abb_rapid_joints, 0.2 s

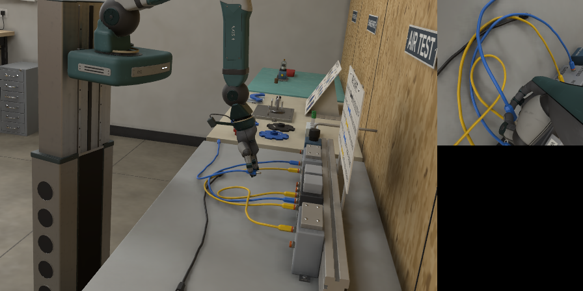R joints -10 53 122 -18 -100, 505 42 93, 50 -51 -69, -4 79 -61, 0, tips 18 36 105, 19 58 108, 5 41 64. Torso joints 857. Base. Camera 978 -1271 582, -39 88 -28, 90 43 9
MoveAbsJ [-9.9,53.4,121.5,-17.7,-100.3], vmax, fine, tool0;
g_MoveTo 0.0;
Set_thumb [18.0,36.5,105.3];
Set_index [18.8,58.3,107.7];
Set_middle [5.4,40.7,63.5];
Set_torso [857.1];
Set_base [0.0,0.0,0.0];

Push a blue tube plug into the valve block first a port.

MoveAbsJ [-13.1,56.8,113.9,-10.2,-105.9], vmax, fine, tool0;
Set_thumb [20.1,56.0,92.0];
Set_index [22.6,37.7,93.8];
Set_middle [5.3,40.6,63.5];
Set_base [-0.1,0.0,0.0];
